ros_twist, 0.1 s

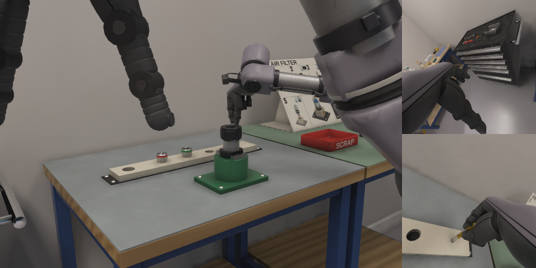R 470 -628 103, 3 -10 -99, 34 -93 11, 3, tips 15 36 124, 21 54 125, 5 54 125, -11 40 63, -27 38 57. L 560 272 291, 0 0 -100, -100 0 0, 96, tips 15 12 123, 26 -105 124, 5 -106 125, -16 -106 122, -40 -102 103. Base. Camera 451 490 330, 11 -97 -23, -99 -11 -2

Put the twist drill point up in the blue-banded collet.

right_twist: {linear: {x: 0.001, y: 0.033, z: 0.164}, angular: {x: 0.00, y: 0.00, z: 0.35}}
right_gripper: {position: 0.000}
right_thumb: {thumb_x: 0.000, thumb_y: 0.000, thumb_z: 0.000}
right_index: {index_x: 0.000, index_y: 0.000, index_z: 0.000}
right_middle: {middle_x: 0.000, middle_y: 0.000, middle_z: 0.000}
right_ring: {ring_x: 0.000, ring_y: 0.000, ring_z: -0.014}
right_little: {little_x: 0.000, little_y: 0.000, little_z: 0.000}
left_twist: {linear: {x: 0.000, y: 0.000, z: 0.000}, angular: {x: 0.00, y: 0.00, z: 0.00}}
left_gripper: {position: 0.096}
left_thumb: {thumb_x: 0.000, thumb_y: 0.000, thumb_z: 0.000}
left_index: {index_x: 0.000, index_y: 0.000, index_z: 0.000}
left_middle: {middle_x: 0.000, middle_y: 0.000, middle_z: 0.000}
left_ring: {ring_x: 0.000, ring_y: 0.000, ring_z: 0.000}
left_little: {little_x: 0.000, little_y: 0.000, little_z: 0.000}
cmd_vel: {linear: {x: 0.000, y: 0.000}, angular: {z: 0.00}}
